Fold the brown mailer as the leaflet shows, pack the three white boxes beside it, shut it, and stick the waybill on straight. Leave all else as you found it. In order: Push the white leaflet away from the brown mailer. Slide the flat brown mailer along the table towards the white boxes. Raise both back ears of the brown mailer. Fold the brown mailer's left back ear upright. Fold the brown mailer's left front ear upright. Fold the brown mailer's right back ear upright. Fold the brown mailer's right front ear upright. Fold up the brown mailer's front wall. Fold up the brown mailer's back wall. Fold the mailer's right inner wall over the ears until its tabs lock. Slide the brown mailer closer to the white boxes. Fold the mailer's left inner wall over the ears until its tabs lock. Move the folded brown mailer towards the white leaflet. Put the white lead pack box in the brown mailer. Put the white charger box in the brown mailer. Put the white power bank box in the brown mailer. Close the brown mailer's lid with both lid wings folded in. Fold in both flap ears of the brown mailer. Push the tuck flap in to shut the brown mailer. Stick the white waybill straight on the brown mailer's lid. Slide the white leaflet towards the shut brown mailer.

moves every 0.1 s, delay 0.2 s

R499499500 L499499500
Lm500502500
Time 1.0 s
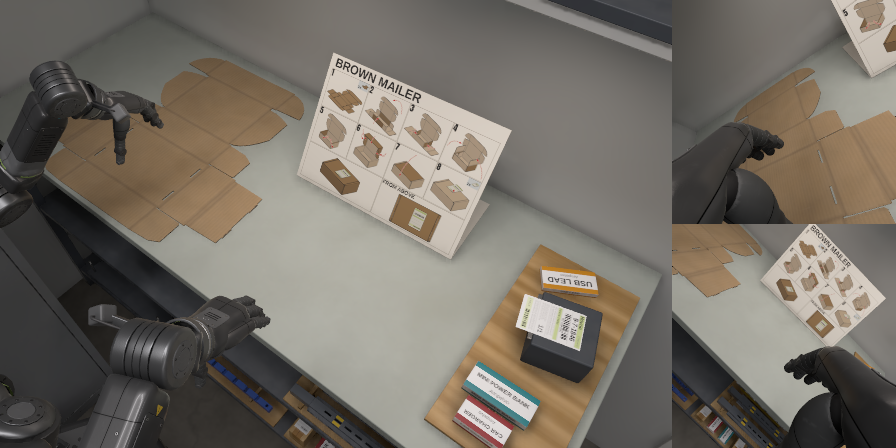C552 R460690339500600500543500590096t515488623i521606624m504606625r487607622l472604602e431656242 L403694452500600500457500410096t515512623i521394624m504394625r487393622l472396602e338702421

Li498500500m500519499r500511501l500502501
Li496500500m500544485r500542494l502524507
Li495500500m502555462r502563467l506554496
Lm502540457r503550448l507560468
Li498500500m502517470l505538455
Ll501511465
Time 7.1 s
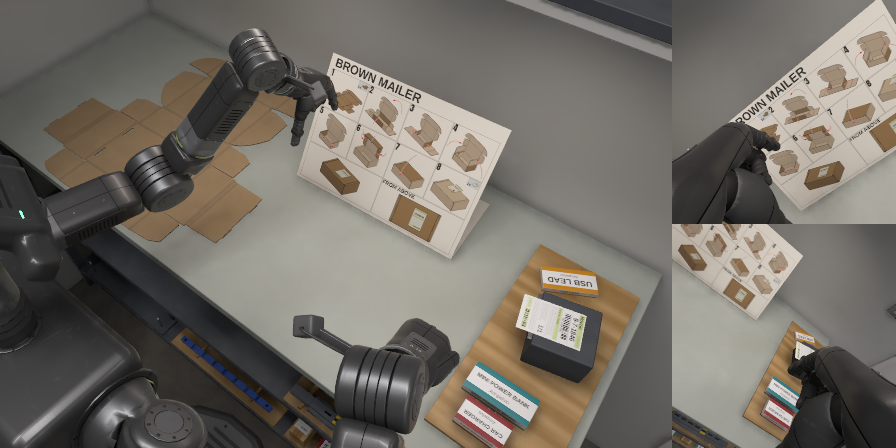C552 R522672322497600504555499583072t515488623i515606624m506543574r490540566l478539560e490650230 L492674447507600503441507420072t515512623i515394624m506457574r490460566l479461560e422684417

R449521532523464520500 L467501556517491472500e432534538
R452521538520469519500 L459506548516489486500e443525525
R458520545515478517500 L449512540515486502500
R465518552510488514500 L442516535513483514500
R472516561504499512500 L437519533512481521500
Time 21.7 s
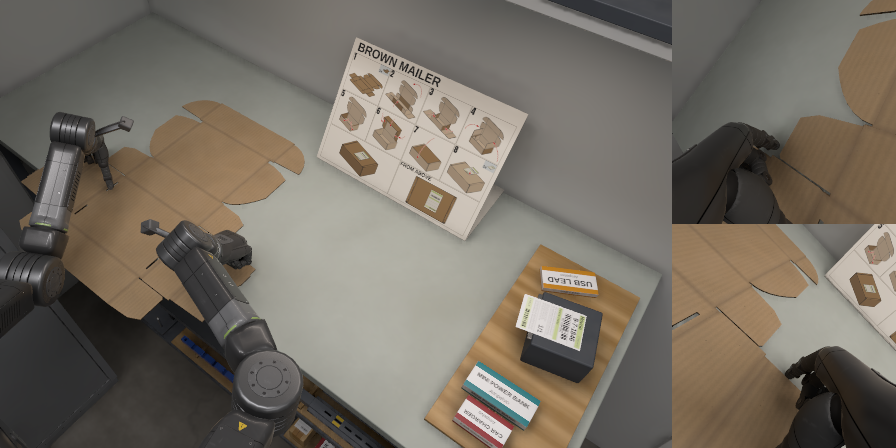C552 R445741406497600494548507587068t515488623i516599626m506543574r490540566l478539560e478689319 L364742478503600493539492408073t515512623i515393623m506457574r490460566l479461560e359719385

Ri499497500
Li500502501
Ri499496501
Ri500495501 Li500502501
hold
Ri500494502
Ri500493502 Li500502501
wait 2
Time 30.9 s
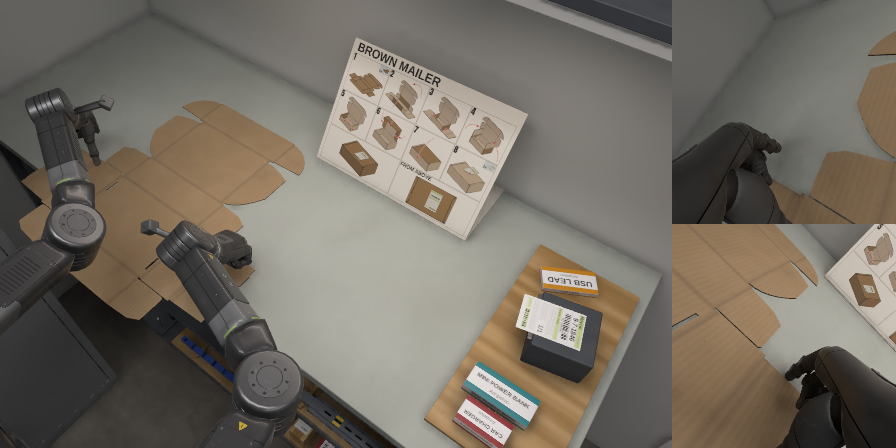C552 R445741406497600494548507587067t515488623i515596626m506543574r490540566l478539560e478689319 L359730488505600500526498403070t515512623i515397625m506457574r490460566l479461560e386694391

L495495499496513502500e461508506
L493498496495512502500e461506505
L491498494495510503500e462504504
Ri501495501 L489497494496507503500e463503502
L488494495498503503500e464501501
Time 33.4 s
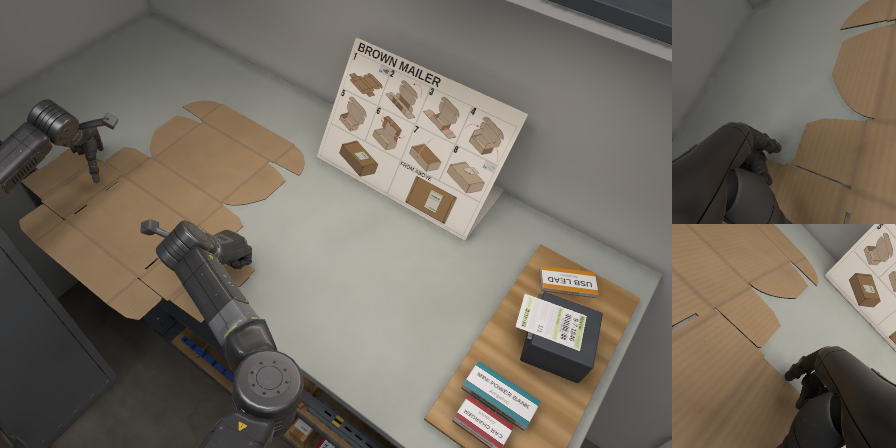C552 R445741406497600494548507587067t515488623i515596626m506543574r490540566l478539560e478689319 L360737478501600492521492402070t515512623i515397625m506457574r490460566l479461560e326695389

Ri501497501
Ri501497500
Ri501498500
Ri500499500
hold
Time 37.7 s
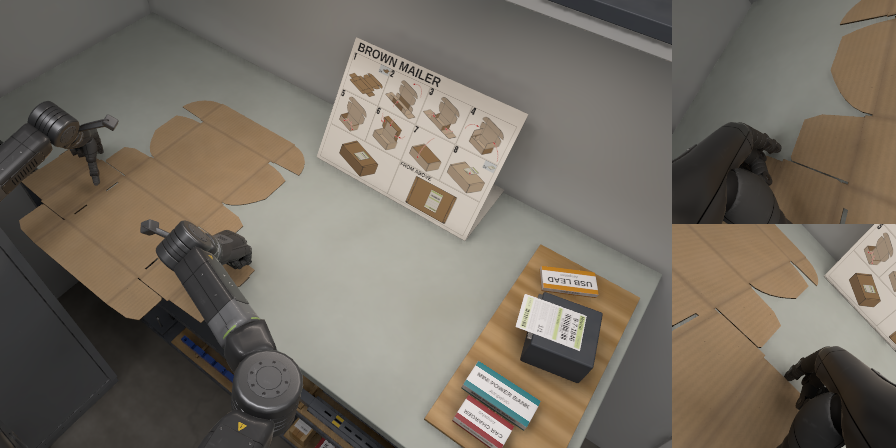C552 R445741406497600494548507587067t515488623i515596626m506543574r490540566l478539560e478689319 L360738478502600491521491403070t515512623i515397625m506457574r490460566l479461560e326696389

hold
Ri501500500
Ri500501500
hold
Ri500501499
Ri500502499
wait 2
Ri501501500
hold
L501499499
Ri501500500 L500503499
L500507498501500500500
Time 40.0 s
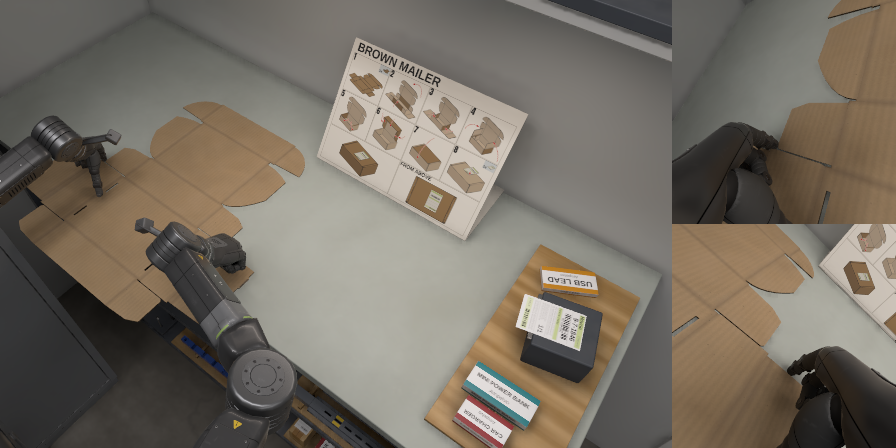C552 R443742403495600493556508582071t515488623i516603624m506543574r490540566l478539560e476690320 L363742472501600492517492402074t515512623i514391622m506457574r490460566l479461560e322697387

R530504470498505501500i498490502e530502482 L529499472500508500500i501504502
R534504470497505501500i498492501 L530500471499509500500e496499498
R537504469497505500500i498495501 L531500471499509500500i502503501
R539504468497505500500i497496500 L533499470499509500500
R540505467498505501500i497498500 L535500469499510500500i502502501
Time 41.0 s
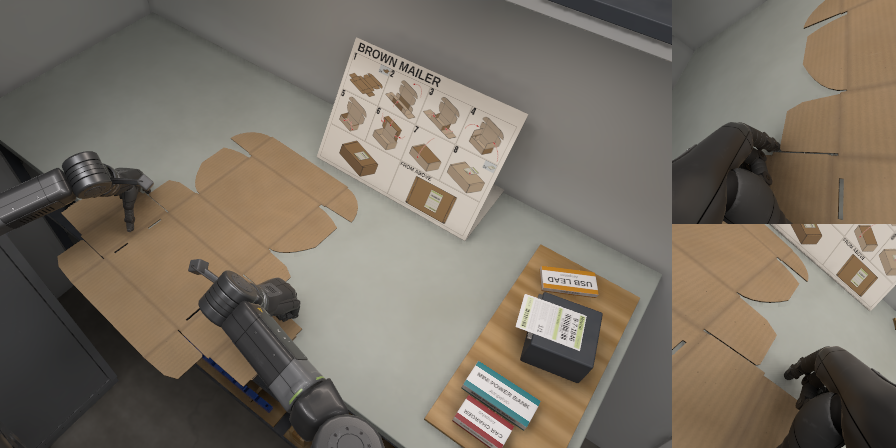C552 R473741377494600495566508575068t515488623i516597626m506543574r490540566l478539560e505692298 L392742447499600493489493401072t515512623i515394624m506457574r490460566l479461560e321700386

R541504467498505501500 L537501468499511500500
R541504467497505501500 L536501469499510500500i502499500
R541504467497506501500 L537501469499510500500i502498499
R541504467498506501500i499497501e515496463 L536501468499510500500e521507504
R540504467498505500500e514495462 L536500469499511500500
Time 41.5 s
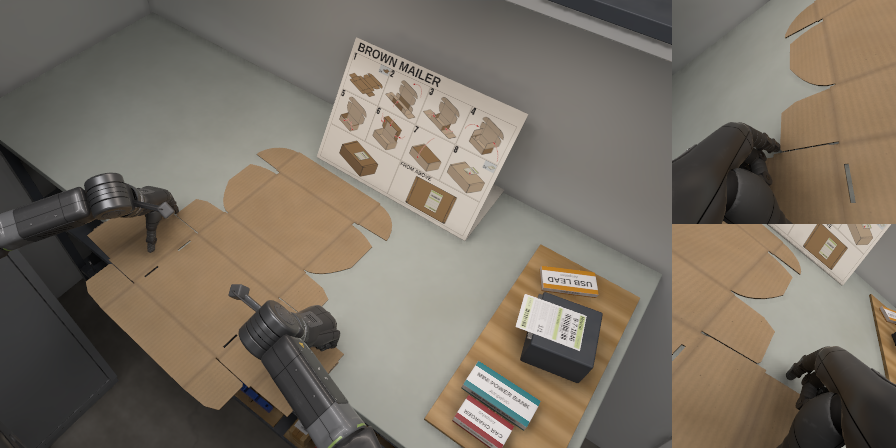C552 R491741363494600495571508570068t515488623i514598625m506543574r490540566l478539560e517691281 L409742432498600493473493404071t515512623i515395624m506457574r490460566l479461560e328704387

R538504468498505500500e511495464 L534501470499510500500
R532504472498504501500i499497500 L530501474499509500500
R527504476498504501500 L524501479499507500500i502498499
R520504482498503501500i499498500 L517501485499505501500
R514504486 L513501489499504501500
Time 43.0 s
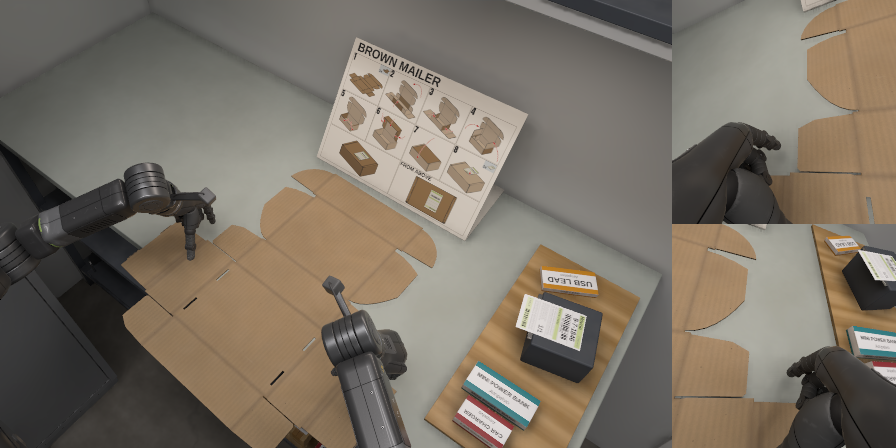C552 R517734353468595505590529532071t515488623i515604624m506543574r490540566l478539560e523686263 L432734423511595472488473404072t515512623i516394624m506457574r490460566l479461560e350708391

R508489517505545531500e496506511 L510489514473454490500e521494502
R507489517505545530500e496506509 L510489513473455490500e515490504
R506489517505545530500e496507506 L509489513473454490500e509487505
R505491516505544529500 L510490511474456490500e508493502
R503499514504534522500 L510498508481466492500e508500499
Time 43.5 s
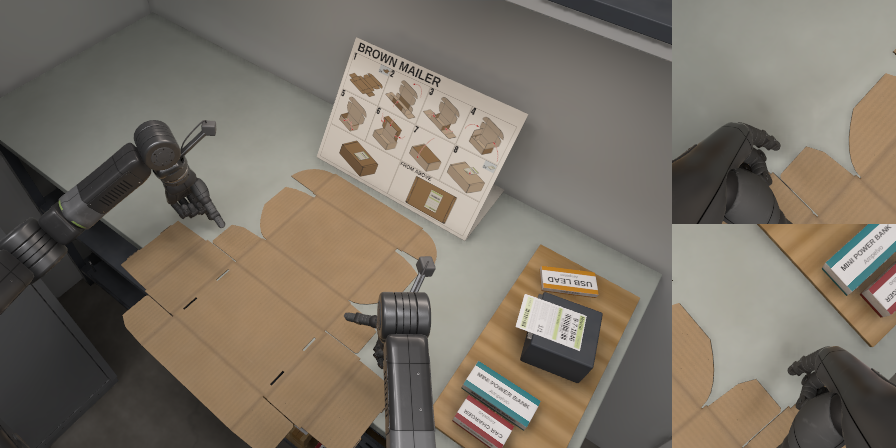C552 R519728364444568548564572473071t515488623i515605624m506543574r490540566l478539560e521689270 L439728430555572458543432440072t515512623i516394624m506457574r490460566l479461560e362706392

R501509512502521514500 L509509505488479495500e508506497
R500510507502510507500 L506511502495490498500
hold
hold
L499498499500500500500
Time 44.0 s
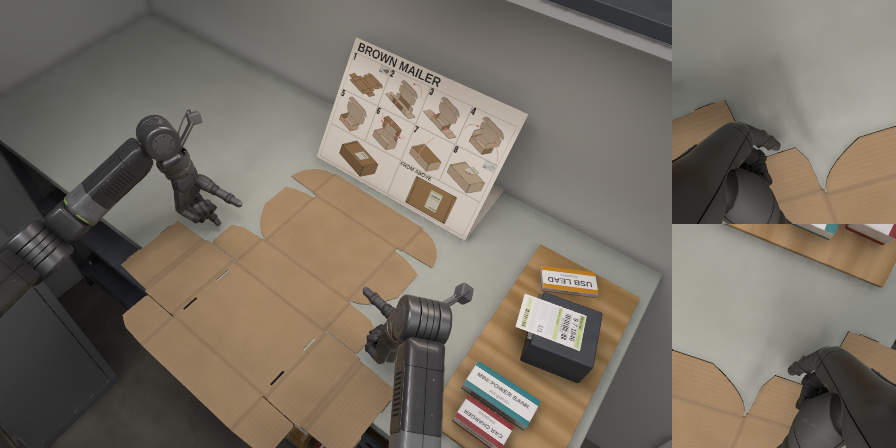C552 R521729371453550572526586457072t515488623i515605624m506543574r490540566l478539560e519694271 L444729434577557471553418479072t515512623i516394624m506457574r490460566l479461560e365706392

R500499499
hold
hold
hold
hold
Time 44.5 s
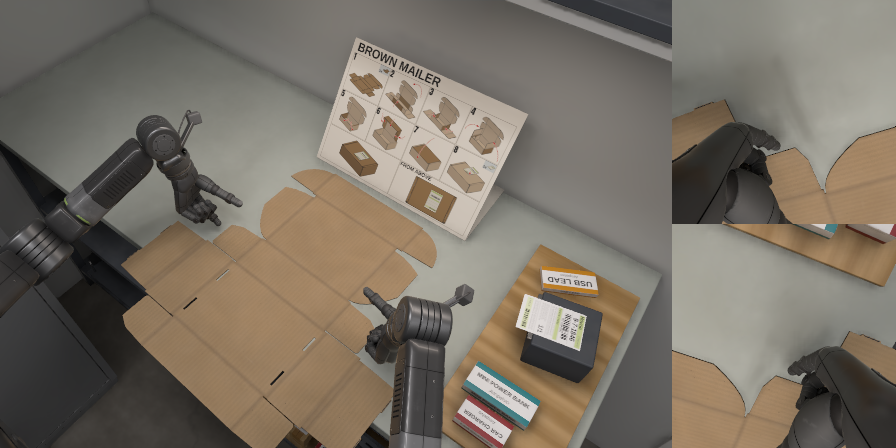C552 R521729371453550573526587458072t515488623i515605624m506543574r490540566l478539560e519694271 L444729434577557471553418480072t515512623i516394624m506457574r490460566l479461560e365706392

R498499500 L499499499
R497499500
hold
R499499499
hold
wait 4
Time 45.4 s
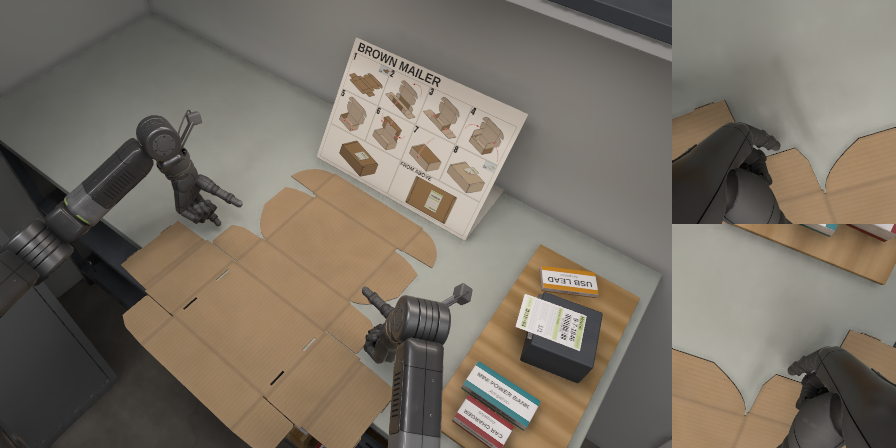C552 R520729371453550573527587458072t515488623i515605624m506543574r490540566l478539560e519695271 L444729434577557471553418479072t515512623i516394624m506457574r490460566l479461560e365706392

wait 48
R495500496 L497499497500501500500
R490501494500501500500 L495501495
R489506495 L496506494
R491509498 L499509493
R493507502 L503508494
R493504504 L506504494
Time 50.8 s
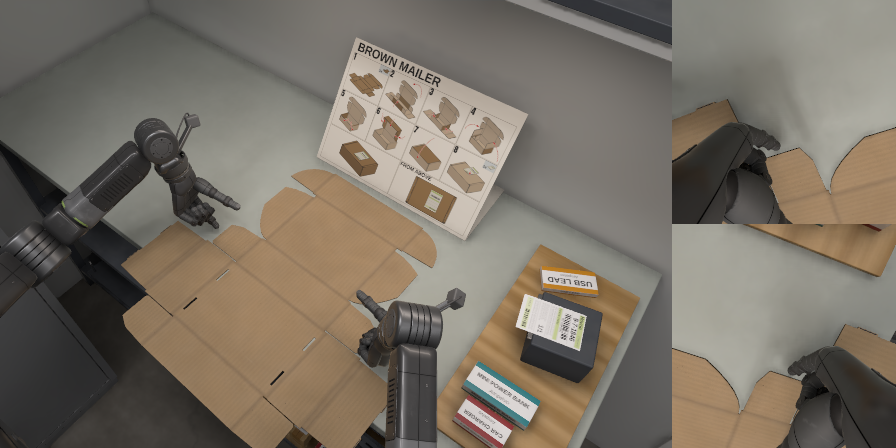C552 R517730370453550573526586457071t515488623i515605624m506543574r490540566l478539560e520696269 L442731432577557470553418479072t515512623i516394624m506457574r490460566l479461560e364708391

R491504506i500503499 L508503493
R491503507i500504498 L509503492i499498499
R491503507i500505498 L509503492i499497499
R491503507i500506498 L508502492
R492499506 L507499493499501499500i499497499
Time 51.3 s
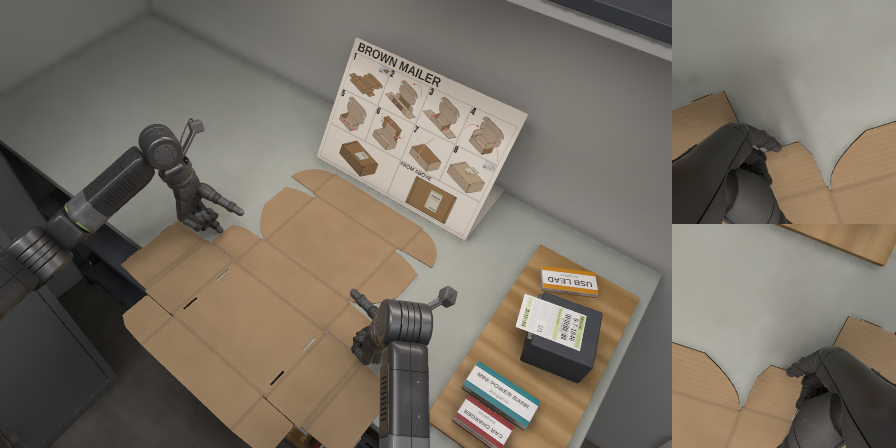C552 R515731372454551573527586457070t515488623i516602625m506543574r490540566l478539560e519696271 L445731430576557471553418478071t515512623i516397624m506457574r490460566l479461560e365709391

R493496505i499506498 L505496495i498498499
R494493504 L504493496498501498500i497500499
R494490503 L503489496i497502500
R494484502i498498500 L503483495498500497500i498505501
R493480503502500502500i498495502 L504479494i498508503
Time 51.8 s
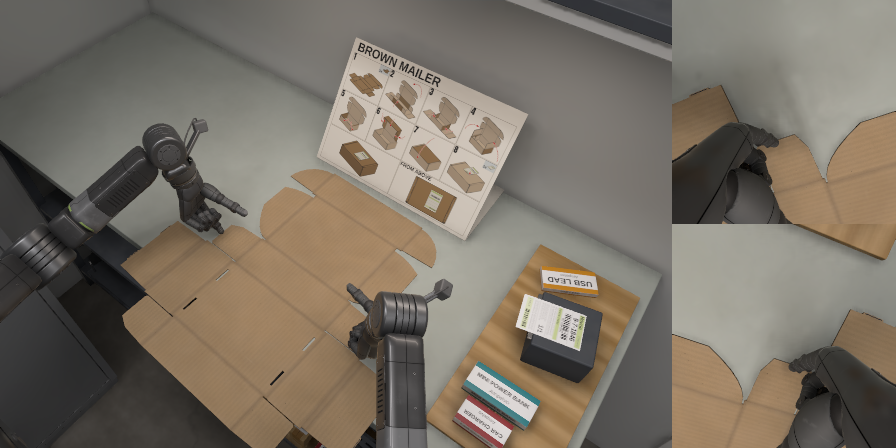C552 R513729373454552572527586456074t515488623i516611622m506543574r490540566l478539560e518696273 L447730429576557470553418478075t515512623i515388621m506457574r490460566l479461560e366709391

R491477506i498494502 L507477492499500497500i499511504e502489504
R488476509i498493503 L510477490498500497500i499514505e502486506
R485476514503499502500i498490504 L515477489498500496500i499517506e505487505
R483479519i498486505 L519480487498500496500i499519506
R479486524i498483506 L526486483497500495500i500521506
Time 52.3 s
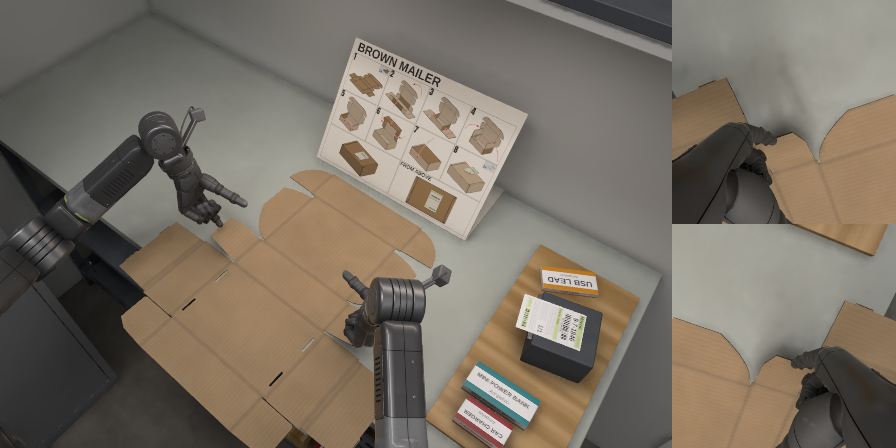C552 R511721375454551573527586457077t515488623i516615620m506543574r490540566l478539560e519692275 L448721427577556470551417479076t515512623i515386620m506457574r490460566l479461560e366704393

R475494529503499503500i500481507 L530495480497500495500
R471508532504499504500i502481507 L534508480496500495500
R472516533i502490503e488508518 L531516482497499495500i502498500
R474518526504500503500i501499501 L526517482498500495500i502496500
R475519518i501508498 L520519479499500495500i501489498
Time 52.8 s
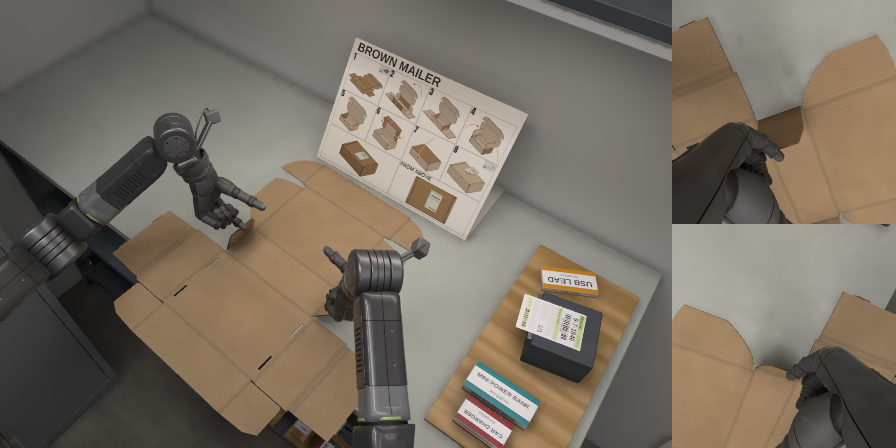C552 R501716386452549573526587459068t515488623i514597626m506543574r490540566l478539560e515690285 L460716419580551469548414481064t515512623i514409627m506457574r490460566l479461560e373702392

R478524512503500501500i501510497 L516523481499500495500i500487497
R483526511503500501500 L514526485499500496500
R491519507 L509519492499500497500
R497506502 L503506497
R506485494499500500500 L494485504500500501500i500499500
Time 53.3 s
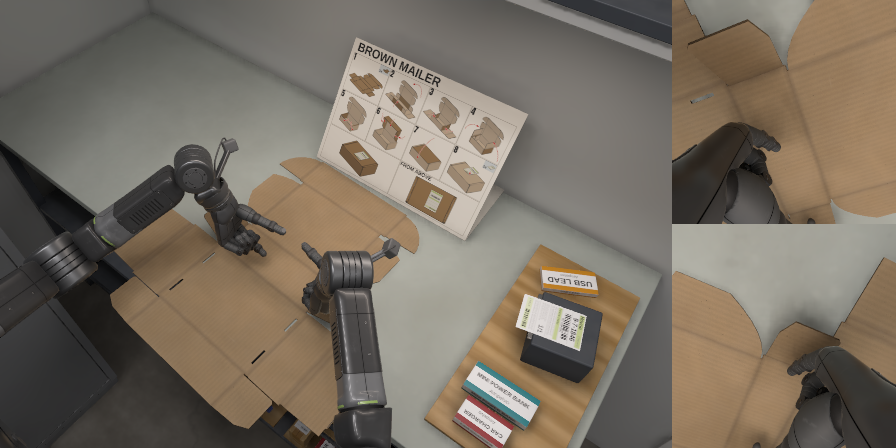C552 R491727395451544575524590463071t515488623i515605624m506543574r490540566l478539560e509695291 L470727412583545468541411483071t515512623i515396624m506457574r490460566l479461560e376711388

R513469487 L486468510501500503500
R521465481499500499500 L480465516502500504500
R525473478498500499500 L476473519502500504500
R527479477498500499500 L474480521502500504500
R525480479498500499500 L475481520501500503500
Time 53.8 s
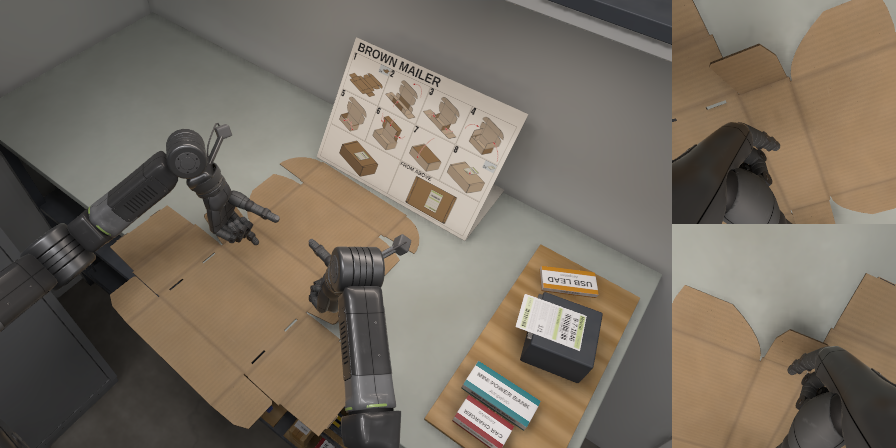C552 R497718390451546575524589461072t515488623i516605624m506543574r490540566l478539560e512693289 L465718416582548468544412482072t515512623i515394624m506457574r490460566l479461560e376707390

R520478483 L480478516501500503500e490478510
R514477488 L486476510e491476510
R507483493 L492483505e494482507
hold
hold
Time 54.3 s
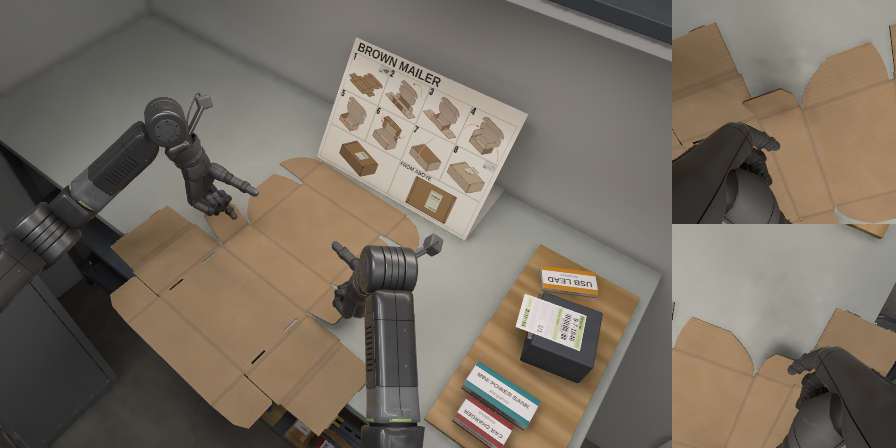C552 R507709383452548574525588460072t515488623i516605624m506543574r490540566l478539560e516687283 L455709424580552469548414481072t515512623i515394624m506457574r490460566l479461560e371698394

L500499499
hold
hold
hold
hold
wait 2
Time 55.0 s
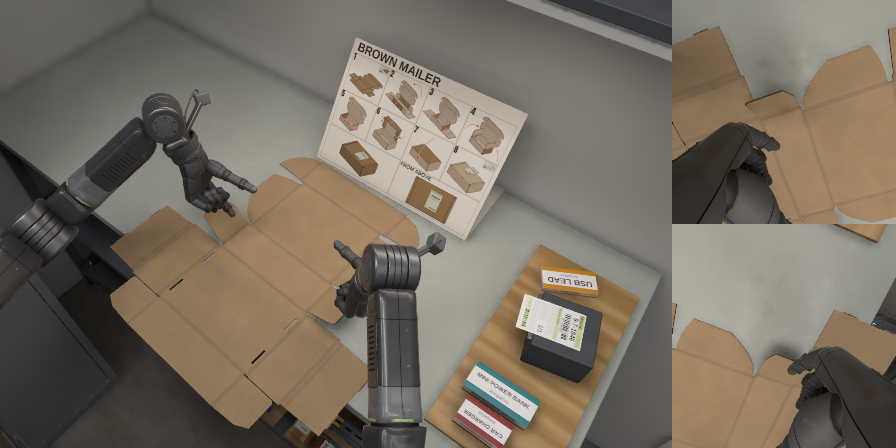C552 R507708382452548573525588459072t515488623i516605624m506543574r490540566l478539560e516686283 L455708424580552469548414481072t515512623i515394624m506457574r490460566l479461560e370696395

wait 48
R500500499e500495499 L500500499e501498499
Re499492499 Le500495497
Re497490498 Le499492496
Re495490499 Le498489495
Re494489498 Le498488494
Re494488498 Le498486493
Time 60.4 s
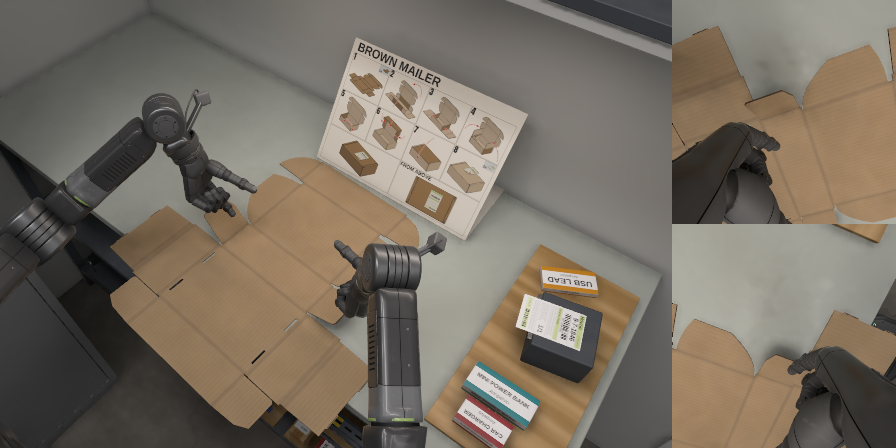C552 R507708382452548573525588460072t515488623i516605624m506543574r490540566l478539560e516684282 L455708425580552469548414481072t515512623i515394624m506457574r490460566l479461560e370695394

Re494487498 Le498486494
Re494487499 Le498486494
Re495489499 L499499499e499487495
R500498499e496490499 Le499489496
Re497493500 Le500492497
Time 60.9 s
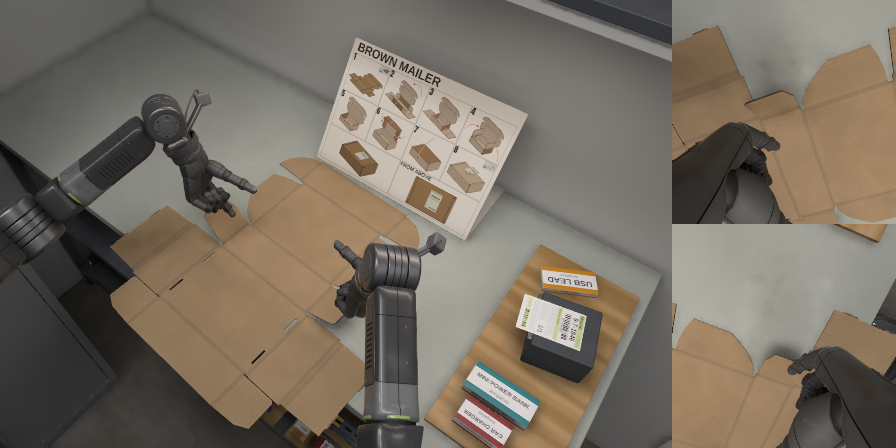C552 R507708382452548573525588459072t515488623i516605624m506543574r490540566l478539560e514678281 L455708425580552469548414481072t515512623i515394624m506457574r490460566l479461560e368688391

L499498499
hold
hold
R499498498 L500498499
hold
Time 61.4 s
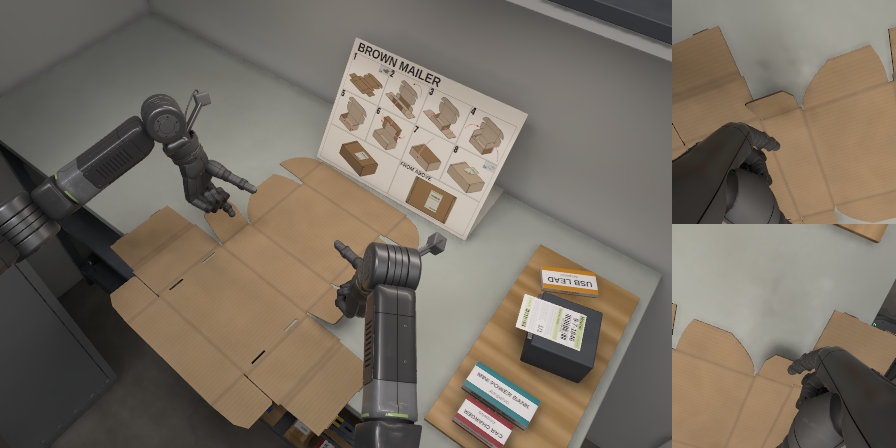C552 R507708382452548573525588459072t515488623i516605624m506543574r490540566l478539560e512675280 L455708425580552469548414481072t515512623i515394624m506457574r490460566l479461560e368685390

hold
hold
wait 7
R496502499499493494500 L486499509500500501500
R491506500499485488500 L471500521501501502500
R484511501498475481500 L455504533501501503500
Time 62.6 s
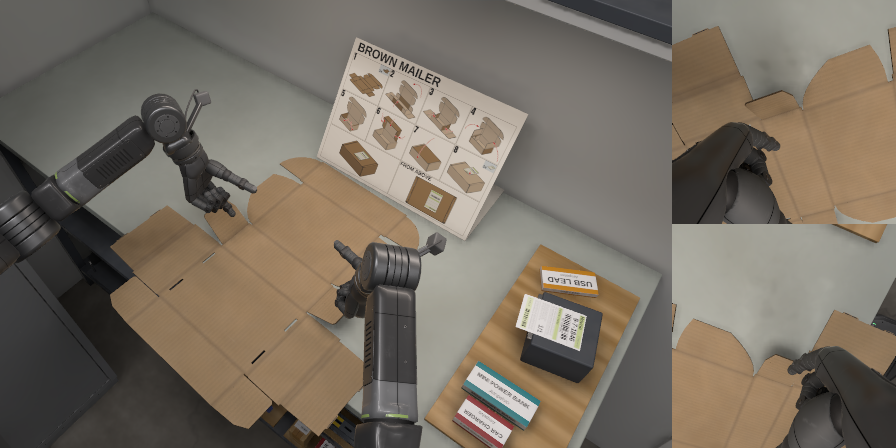C552 R507708382452548573526588459072t515488623i516605624m506543574r490540566l478539560e513675280 L455708425580552469548414481072t515512623i515394624m506457574r490460566l479461560e368685390

R480513502498470477500 L450511535502502504500
R478515501497467474500 L461526521
R478516500497466474500e494492513 L480538502501501502500
R478516500497465474500 L502533486
R479516500497466474500 L515516481
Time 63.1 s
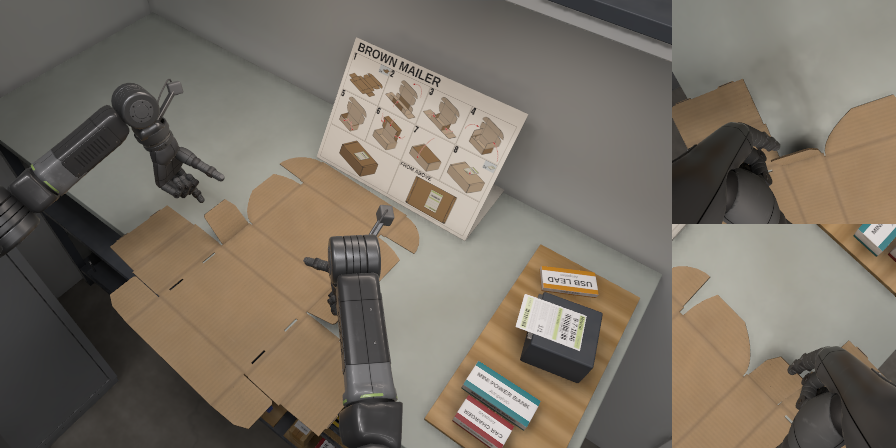C552 R499715382445569547568570479072t515488623i516605624m506543574r490540566l478539560e510674285 L436715437577556468552417478072t515512623i515394624m506457574r490460566l479461560e359684391

R477517500497466474500 L520504480
R476517500497466474500 L519501482
R475516500497466474500 L516500485
R475517499498466474500e493495512 L515499487500499500500
R475517499498466474500 L515498487e508500499
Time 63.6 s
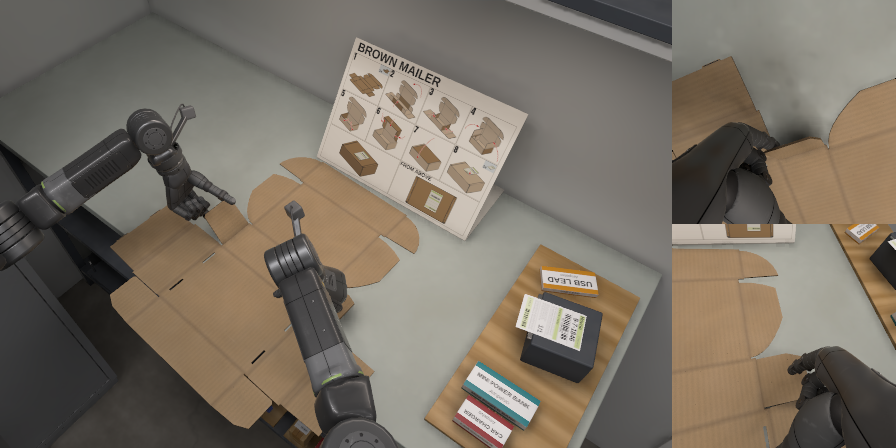C552 R489725381463592515591533524072t515488623i516605624m506543574r490540566l478539560e507671291 L442723430576556468552417478072t515512623i515394624m506457574r490460566l479461560e359690389

R476517498498468475500 L515498487e507499499
R481515499498475481500 L513498488
R486515499498483487500 L511499489
R493512499499492494500 L509499491
R496511499 L508499492i500501500
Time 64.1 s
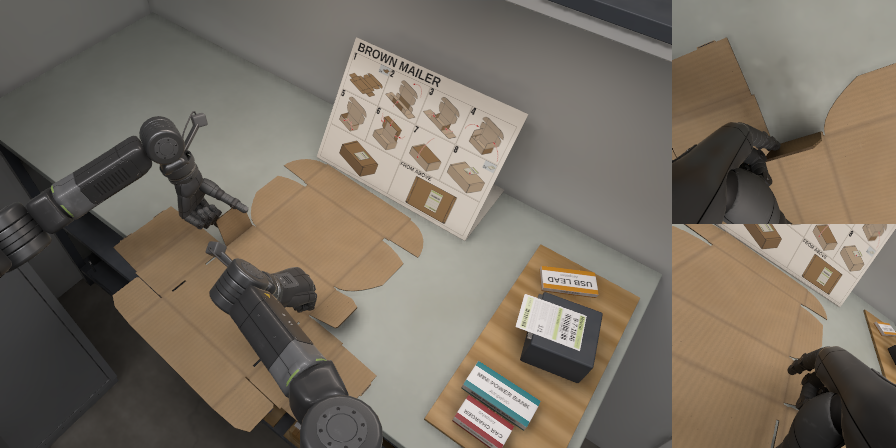C552 R479734381497600501574502567072t515488623i516605624m506543574r490540566l478539560e503670296 L449723425576557469552418479072t515512623i516394623m506457574r490460566l479461560e363690388

R499510500 L506499493
R499511500 L505499495i499501500
R499513499 L502499502
R500514499 L500498510
R500512499 L502494513499500497500i500501501
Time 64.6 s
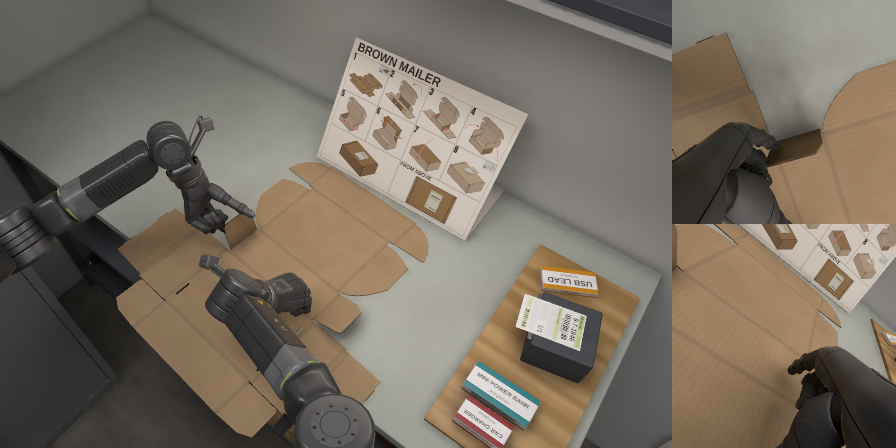C552 R478739381501600500571499570072t515488623i516605624m506543574r490540566l478539560e501673297 L452723422576557469552418479072t515512623i515394623m506457574r490460566l479461560e365691388

R500508499 L507489509498500495500
L514486498498500495500i501500500
L521485486499500496500
Rt501502501 L526489478499500497500
Rt502502501 L527496476499500497500
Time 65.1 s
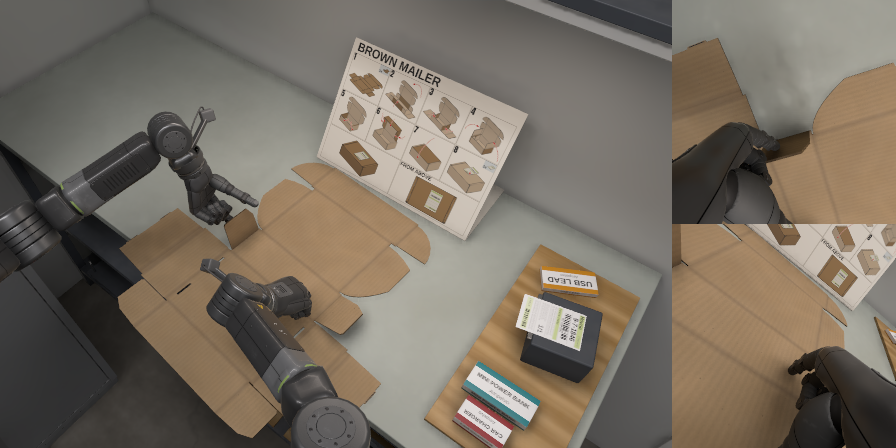C552 R478742381501600500571499570073t514486622i515605623m506543574r490540566l478539560e500675297 L455719425579552468548414481072t515512623i515394623m506457574r490460566l479461560e368689388

Rt502503501 L526506476498500497500
L524514478498500496500
Rt502503501 L520522481498500496500i499502501
Ri501499500 L515526485499500497500
Rt502504502i501498501 L510521490499500498500
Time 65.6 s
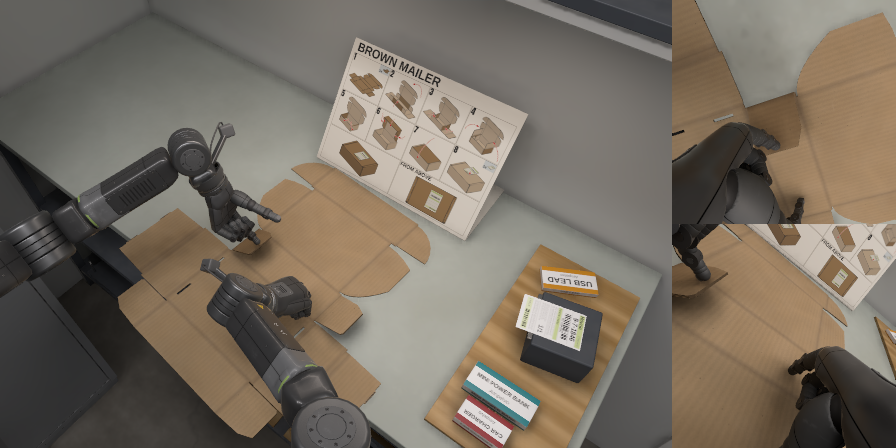C552 R478742381500600501571499570073t514486622i515605623m506543574r490540566l478539560e500675297 L468721415582546466543411483072t515512623i516394623m506457574r490460566l479461560e374692385

Ri501496501 L504509496i500501500
Rt503505502i501495502 L495487503501500500500
Ri501494502 L488471510501500502500i500498499
Ri501493502 L480465517502500503500e491480514
Ri501492502 L475472521502500504500
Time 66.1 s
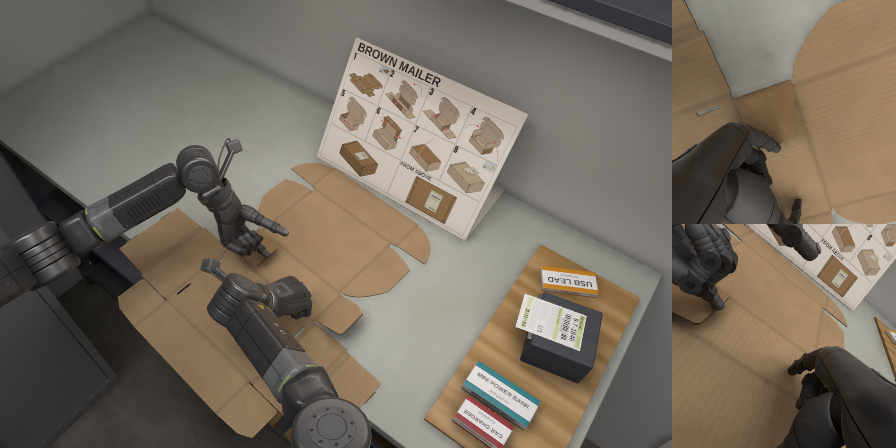C552 R478742381500600501571499570073t514486622i515605624m506543574r490540566l478539560e500675297 L471726412583544466541410483070t515512623i515397624m506457574r490460566l479461560e375696383

Rt503506502i501491502 L474478523502500504500
Ri501490503 L476480521501500503500
Ri501489503 L481478517501500503500
Rt503507502i501488503 L486477511
L493482505
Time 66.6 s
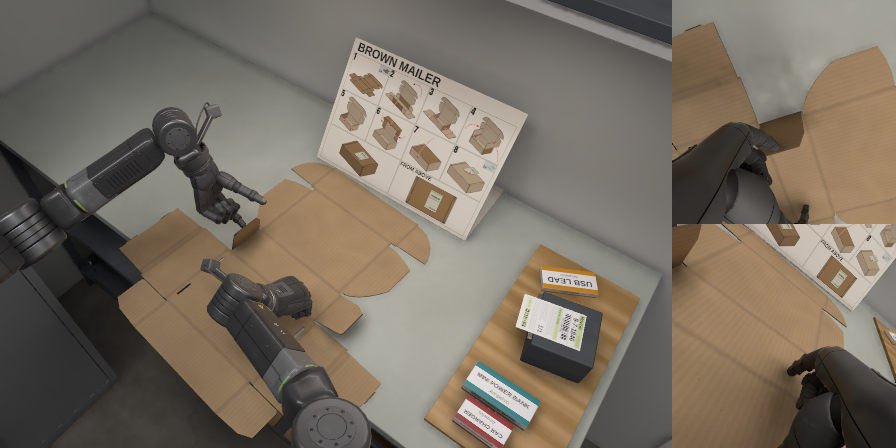C552 R478742381501600501571499570073t515486622i515603624m506543574r490540566l478539560e500675297 L458712423580550468546413481071t515512623i515395624m506457574r490460566l479461560e371688388

Rt503508503
L501498499
Rt503509503
hold
Rt503510503
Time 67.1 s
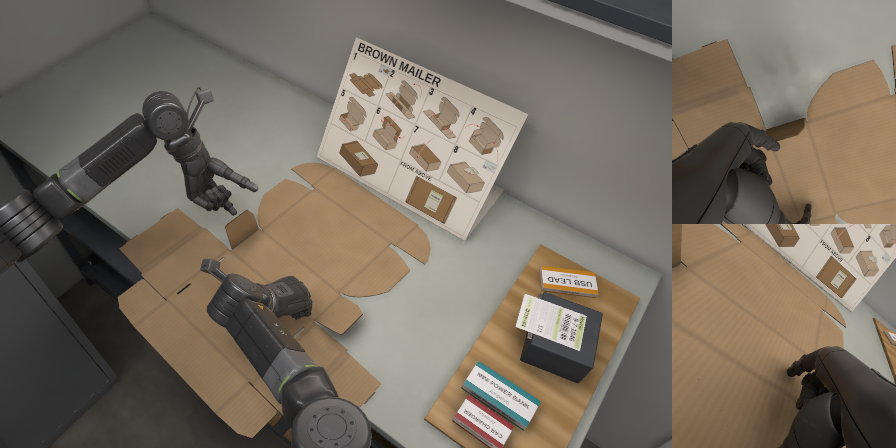C552 R478742381501600501571498570072t515486622i515603624m506543574r490540566l478539560e500675297 L456707425579551468548414481071t515512623i515395624m506457574r490460566l479461560e370684390

hold
hold
R499507497
Rt503510503
hold
hold
Rt504511503
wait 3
Rt503512504
hold
hold
Ri502489503
